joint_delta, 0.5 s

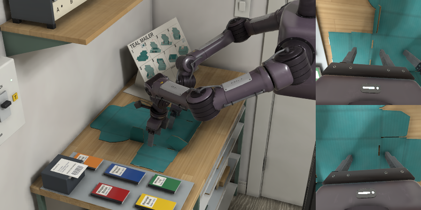R joints 63 22 -90 72 -60 -30 133, 546 -90 17, 24 0 -97, -3 -100 0, 100. L joints 64 26 -82 68 -67 -22 120, 568 117 54, 16 -7 -98, -9 -99 6, 70. Torso joints 850. Base. Camera 47 1624 1199, 27 -81 -53, -95 -31 -1

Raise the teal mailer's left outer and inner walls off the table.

R493496491485515509480501 L497602490491492578415500 T498 B500500500
